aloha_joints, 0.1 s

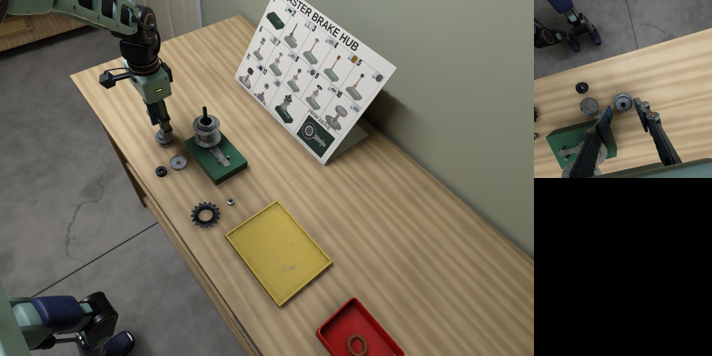R joints -22 47 12 87 -12 48 40, 512 286 917, -1 0 -100, 2 100 0, 49. Torso joints 412. Base. Camera 317 -296 1573, 40 37 -84, 77 -64 8
[-0.392, 0.815, 0.210, 1.521, -0.205, 0.832, 0.699, 0.35, 0.412, 0.000, 0.000, 0.000]

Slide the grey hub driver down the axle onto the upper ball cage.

[-0.391, 0.815, 0.209, 1.527, -0.205, 0.819, 0.702, 0.35, 0.412, 0.000, 0.000, 0.000]
